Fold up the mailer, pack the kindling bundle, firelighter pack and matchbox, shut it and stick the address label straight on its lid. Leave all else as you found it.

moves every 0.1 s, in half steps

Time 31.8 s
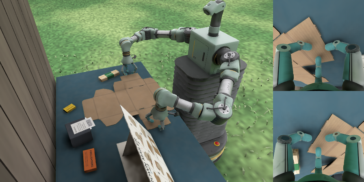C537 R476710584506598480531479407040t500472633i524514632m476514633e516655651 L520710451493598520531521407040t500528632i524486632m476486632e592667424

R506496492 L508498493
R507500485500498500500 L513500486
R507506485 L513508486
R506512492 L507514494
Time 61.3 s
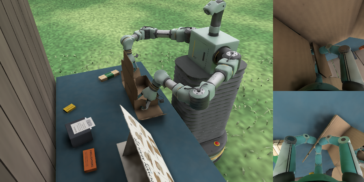C537 R480701573507597475529475408004t500486631i507504629m493504629e513652646 L496710485446583484528500404001t500510631i505495630m494495630e568655437

Rt500516488i482490482m518490481
R502496495i484491485m516490484
R503488493504500500500t500516489i482489484m518489483
R506478487508500502500
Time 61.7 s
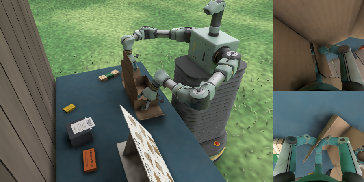C537 R481701572506597477529476407002t500488630i506504628m494504629e512651645 L496710485446583484528500404001t500510631i505495630m494495630e568655437

R507470481512500503500t500516489m519488483
R508468477514500504500t500517488i481488482m520488481
R509464471515500505500
R512460464519500507500
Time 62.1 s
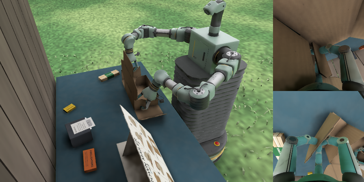C537 R482695567504599486529485405001t500489631i506504630m494504630e510646639 L496710485446583484528500404001t500510631i505495630m494495630e568655437

R514460456525500507500
R516464450529500509500i481488480m520488479
R518466447529500509500
R519468445527500508500
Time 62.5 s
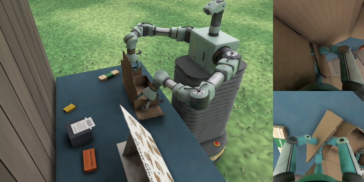C537 R484688560499600503529503404001t500489631i506504631m495504631e506637626 L496710485446582484528500404001t500510631i505495630m494495630e569655437

R520472443523500506500
R519478445517500506500
R514486460
R508494477
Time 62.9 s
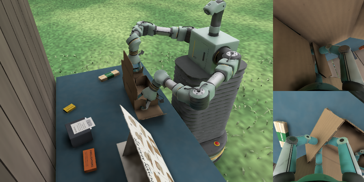C537 R486684552495599514529514405001t500489631i506505631m495505631e505630613 L496710485446583484528501404001t500510631i505495630m494494630e568655437

Ri481487479
hold
hold
R502502501493500497500t500515489i482488481m518488480
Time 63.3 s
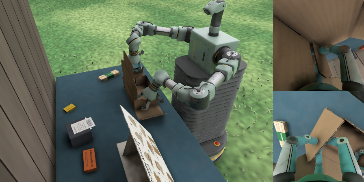C537 R487684552495599514529515405002t500489631i506505631m495505631e505629612 L496710485446583484528500404001t500510631i505495630m494494630e568655437

R499500506485500495500t500508495i491493491m509493490
R498498514479500493500t500501500i502499499m498499499
R496496518476500491500t500497502i507502502m492503502
R495490526473500492500t500494502i509503501m490504501
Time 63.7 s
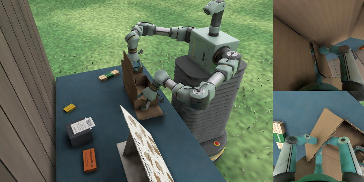C537 R486684554499600502529502404008t500487632i509506632m491506632e505632618 L496710485446583484528501404001t500510631i505495630m494494630e568655437

R490486535471500491500i508503502m492503501
R488482545467500489500t500491501i508504501m493503501
R486484551466500489500t500494500i504502500m497502500
R483486556465500490500t500492500i505503500m495503500
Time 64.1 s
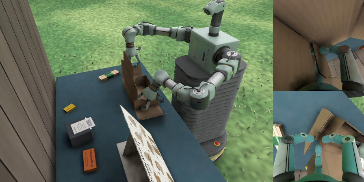C537 R484681562505598482528481406025t500477633i517510633m483510633e508638633 L496710485446583484528501404001t500510631i505495630m494494630e568655437

R480490563467500491500t500499499m497502500
R477502575469500490500t500497499i506503500m494503500
R474516585473500492500t500499500i503502500m497502500
R474538589476500491500t500495500i506503500m494503500
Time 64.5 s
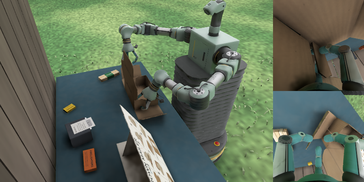C537 R480682575511592463527462412034t500474633i522512633m478512633e514644649 L496710485446583484528500404001t500510631i505495630m494494630e568655437

R474554585477500492500t500498500i503502500m497502500
R480570568483500494500t500495500i505503500m495503500
R485574546486500496500
R496566518490500498500
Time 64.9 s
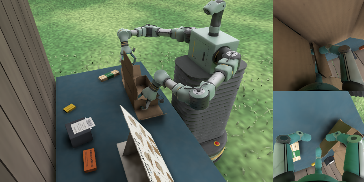C537 R476694587514587453525451417045t500469633i526515633m474515633e520652659 L496710485446583484528500404001t500510631i505495630m494494630e569655437

R504556491492500498500t500497502i504503503m496502503
R513552457494500499500t500496503
R520550432492500498500i504502504m496502504
R525532421486500496500t500496504i504502504m496502504
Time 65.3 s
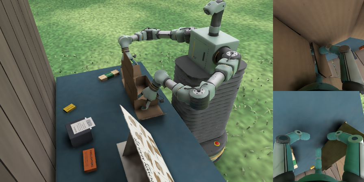C537 R478704579515584449525446419053t500466635i530518636m470517636e521659658 L496710485446583484528500404001t500510631i505495630m494494630e569655437

R525508421483500494500
R525478421479500493500t500494506i504502505m496503505
R524458419477500494500t500497503i502501503m498501503
R526442419478500494500t500495505i504503506m496503505
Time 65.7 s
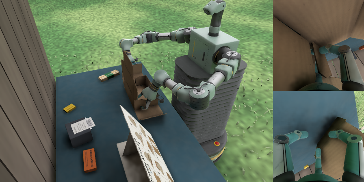C537 R483700565518576438522435427062t500461641i534519641m466519641e519664653 L496710485446583484528500404001t500510631i505495630m494494630e568655437

R526434419485500495500i504503505m497503505
R527434413498500499500i504503505m496503505
R528444410514500504500i503503503
R527464411527500508500 Lt500484487
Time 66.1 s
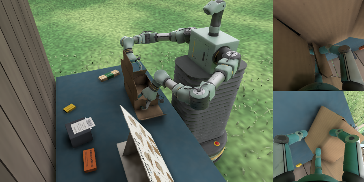C537 R487689550518577439522436427068t500458644i538518646m463518645e514662645 L496710485446583484529501404001t500510631i505495630m494495630e569655437

R525484421536500512500t500498503i502504503m497504503
R524506429543498513500i503507503m496508503
R518520440544498514500t500499502i502510504m495513504 Lm521513479
R513528453544500514500i501514503m493518504
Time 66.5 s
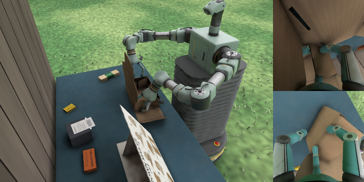C537 R490689542512591460526458413064t500456647i542507645m467506644e508652631 L496710483445582484529501404001t500513632i503496631m492497631e570655436

R512536464544500514500i500519503m491523504
R511556470544500514500i500522503m488527504
R511576476545498512500i500526503m486530504
R507596484540498509500i502528504m485533504
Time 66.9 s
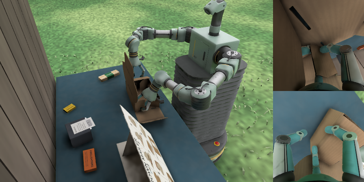C537 R489692542503599484528484405062t500456647i539506645m466504644e505642619 L496710483445582483530500405001t500513632i502496631m492497631e570655436

R498496495495500498500i502531504m484536504 L498502495500500500500
Ri502531502m484537502
R499474493489500495500i502529500m485536500
Ri500524498m491531498 L500502520
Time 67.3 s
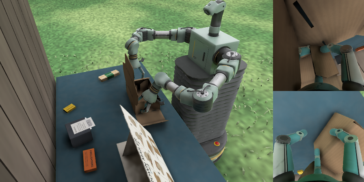C537 R488692542505598480526479406077t500456647i539523648m456523648e505644619 L496710479446583485530502405002t500514632i502496631m492497631e572655434

Ri500523497m493526497
Ri500519497m496522496
R509496489m499521496
Ri502517498m501519497
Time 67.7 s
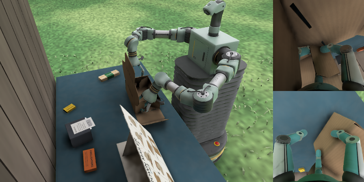C537 R488690543505598479526479406079t500456646i538526646m454527647e505643622 L496709480446583487529504405002t500514632i502496631m492497631e573656434

Ri501516498m503518497
Ri501515499m504517498
Ri501514499m505516498
Ri500513499m506515499
Ri499512499m507514499
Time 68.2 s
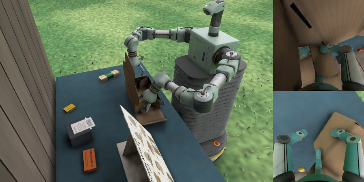C537 R488690543505598479526479406078t500456646i540525646m456526646e505643622 L496709480445583487529505404002t500514632i502496631m492497631e573656433

R506500492497496501500t500496500i502514499m504516499
R504506500494496499500i502514500m504516499 L501508516
R502514510488496497500t500497500m504516499 L502512514
R501518518487498494500m504516499 L503514512488500501500
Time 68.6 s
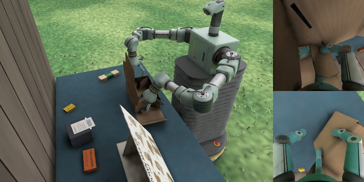C537 R488691544505597477526476407082t500453646i542528647m459526646e506644624 L496709480446583487529504404002t500513632i502496631m492497631e572656434

R498520523487498494500i500510499m503514499 L504516511t500480485
R497518525487498494500i498508499m503512499 L504518506
R495518526486498496500i497504499m502511499 L505520504492502503500
R494518528486498496500i497500500m500508500 L505522502
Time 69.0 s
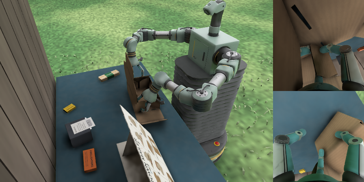C537 R488695548508595469526468409086t500453646i541538646m464535646e507650631 L496710481446583485529501404001t500512632i502496631m492497631e571655435

R494518528488500497500i498491501m499504500 L505522502
R495512520493500497500i500487501m498500501 L504522500
Rm498497501
Ri501493500m498495501
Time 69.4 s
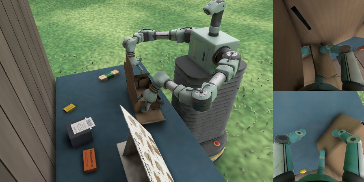C537 R487697551510593464525463411083t500453646i540527647m463537646e509653636 L496710481447583484528500404001t500512632i502496631m492497631e571655435

R501500498m498494500 L504522502
Rm498494500
Rm498495500
Rm498496500
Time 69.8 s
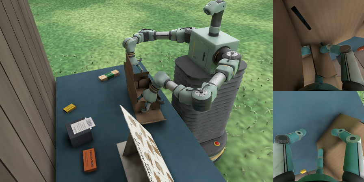C537 R487697551510593464525463411080t500453646i541524647m462530647e509653636 L496710481447583484529500404001t500512632i502496631m492497631e571655435

R498500499m498496500
R498502499m498496500
Rm497496500
Rm497496499
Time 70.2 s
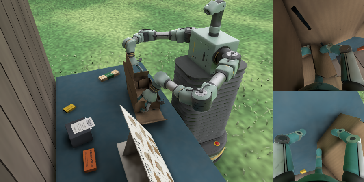C537 R487698551510593464525463411079t500453646i541524647m460524647e509653636 L496710481447583484529500404001t500512632i502496631m492497631e571655435

R501498498
hold
hold
R509492504494504499500m499501500
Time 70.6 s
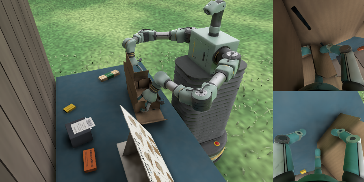C537 R487698551510593464525462411078t500453646i541524647m459521646e509653636 L496710481447583484529500404001t500512632i502496631m492497631e571655435

R521484512486508496500m499502501
R524468509478508494500
R519452498475506493500m500503501
R514440478475502493500
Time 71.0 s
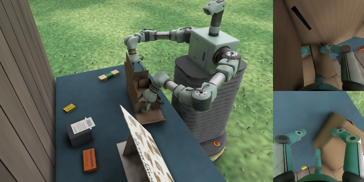C537 R490691552511587451520450416079t500453646i541523647m458522647e512656642 L496710481447583484529500404001t500512632i502496631m492497631e571655435

R512434459478500494500m501502500
R515450443486500496500
R516472432492500498500m501501500
R516498431500500500500
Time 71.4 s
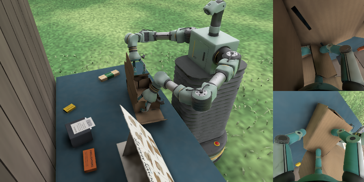C537 R493683541513582444519443420079t500453646i541524647m459524647e510655638 L496710481447583484528500404001t500512632i502496631m492497631e571655435

R515516434507500503500m501501500
R514528445518500504500
R512534455528500506500
R509528471526500505500
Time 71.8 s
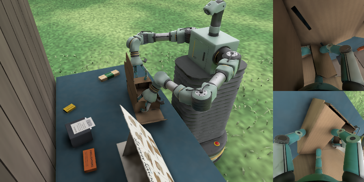C537 R495689532511588455520453414079t500452646i541524647m459524647e507654626 L496710481447583484528500404001t500512632i502496631m492497631e571655435

R505516485
hold
R500500500502500501500m500499500
hold
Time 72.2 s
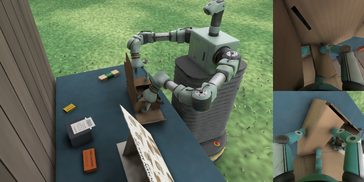C537 R495690531510591459520458412079t500452646i541524647m459525647e506652622 L496710481447583484528500404001t500512632i502496631m492497631e571655435

hold
R502508496510500502500
R503518493523500506500
R502528490536500508500t500501500
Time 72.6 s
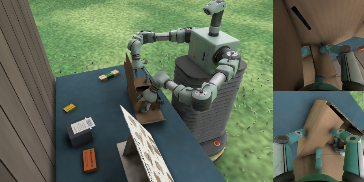C537 R495692531508594467521466409079t500452646i541524646m459524647e505650619 L496710481447583484528500404001t500512632i502496631m492497631e571655435

R502534490540500509500
R501542498540500509500m500499499
R499552506535500510500
R495554520528500506500i500499500m500499500
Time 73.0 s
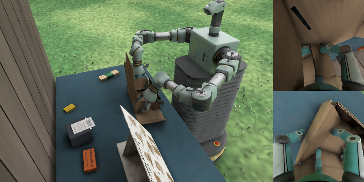C537 R495700531502599490523489403078t500453646i541524646m459524646e504645608 L496710481447583484528500404001t500512632i502496631m492497631e571655435

R493552534518500504500
R491540544514500504500
R490526550512500503500
R492512541
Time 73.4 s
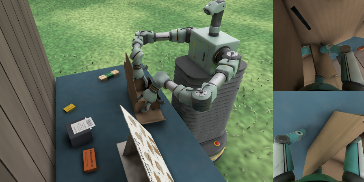C537 R494706537500600497523497403080t500453646i541526646m459525646e504646608 L496710481447583484528500404001t500512632i502496631m492497631e571655435

R494508528506502501500m500497500
R497516516i500494500m500495500
R498528510m500494500
R499530506i500492500m501493500
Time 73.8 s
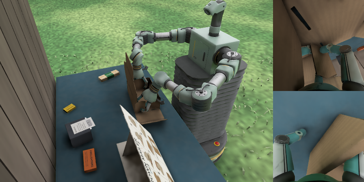C537 R493709540500600499523499403081t500453646i541527646m459527646e504647610 L496710481447583484529500404001t500512632i503496631m492497631e570655435

Ri500492501m501492500
Ri499491501 L504522502
Rm501492501
Ri499491501
Rm501492501 Lt500483487i484511481m520510481
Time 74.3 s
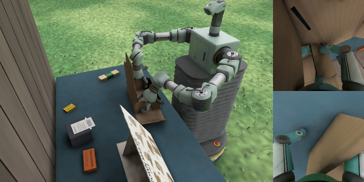C537 R493709540500600498523498403080t500453646i542526646m459525646e504647610 L496710481447583484529500404001t500512632i503496631m492497631e570655435

Ri499490502m501492501 L506518496498504505500t500492495i492506492m510505493
Ri498490502 L507512490499508506500t500501500i500500501m501500500
Rm501491501 L510504483499510506500t500502500i501499500m499499500
Ri498490501 L510498478499510506500t500501500i500500499m500500499
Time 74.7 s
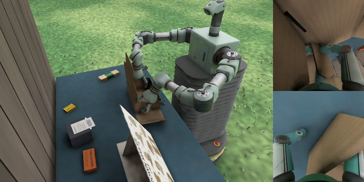C537 R493709539501600498523498403079t500453646i542525647m459525646e504647610 L497710479446583486525500403003t500514632i504495632m491496631e572655434

Ri498490501 L511492481498508504500t500501500i501500499m500500499
Ri497491501 L510486487500506500500t500502500i501499499m499500500
Rm500493501 L509478495501504494500t500509501i511494500m493496501
L507472499504502486500t500504500i506497500m497498501
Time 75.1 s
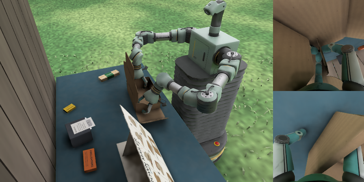C537 R493709540501600498523498403076t500453646i541519647m459520647e504647611 L499708476448585488522500402013t500519633i509493631m488494632e576654431

Ri498496501 L510462502506500478500t500510500i512495501m490494501
Ri499497501m501497501 L512450503506500472500t500499500i505499501m497498501
Ri499498501m500498501 L515436507507500466500t500506500i510496501m491495500
Ri500499501 L516428507509502462500t500498500i503499501m498499500
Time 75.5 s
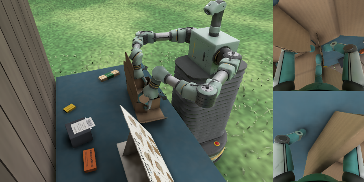C537 R493709540500600498522498403075t500453646i541517647m459519647e504647611 L502699477464593492522500402027t500523633i518489632m481490632e573646432

Ri500500501m500500501 L514430517510510465500t500507500i508495500m492495500
Ri500501501 L512438527510522469500t500499500i501499500m499499500
Ri500502501m500501500 L506458540511538481500t500507500i507496500m493496500
Ri501503501m500502500 L498476552514552493500t500501500i501500500m500499500
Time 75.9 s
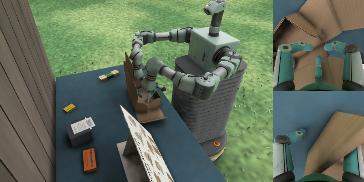C537 R493709540500600498522498403076t500453646i541518646m459520646e504647611 L504689482480598502506504400037t500527633i523486633m477487632e570637435

Ri501504501m500503500 L495490559515560500500t500507501i507496501m494496501
Ri501505501m501503501 L494498561515562505500t500501500i501500500m500499500
Ri500505502m501503501 L493500563516564507500t500506503i506496504m494497504
Ri500506502m501503502 L491502562518564508500i502499500m497499500
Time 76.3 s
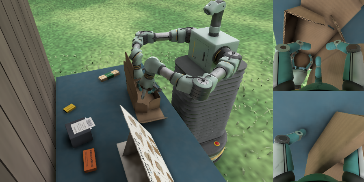C537 R493709541500600498522498403077t500453646i541521646m459522646e504647611 L503688494481596520467513407047t500532634i527484635m473484634e568639437

Ri500506502m501503502 L490502561516564507500t500506506i506496506m493497506
Ri500506502m501503502 L490504561516562507500t500503503i502499501m497499501
L491508558515554507500t500505506i507496508m494496508
Ri500505502m500503501 L492514551511544505500t500505504i502499501m499499501
